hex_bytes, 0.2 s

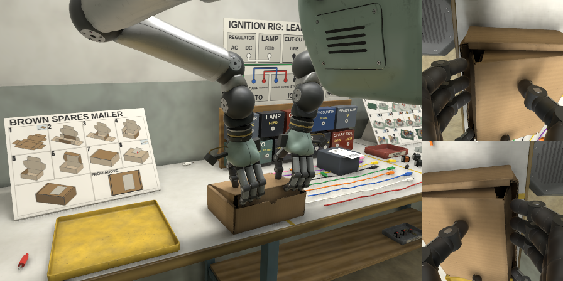R 207 310 756, -16 99 4, 39 10 -91, 49, tips 0 -39 144, 23 29 146, 0 28 147, -23 28 147. L 79 312 702, 8 98 16, -41 -11 90, 57, tips 0 40 145, 23 -37 146, 0 -35 146, -23 -33 147. Base. Camera 416, 0 25 97, 100 1 0

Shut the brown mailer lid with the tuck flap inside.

8038398286827FF8058EA8007C880080083C8018008388008008368008177CE81B9758077F88638008268008007E38008007D98008007E4803800800800
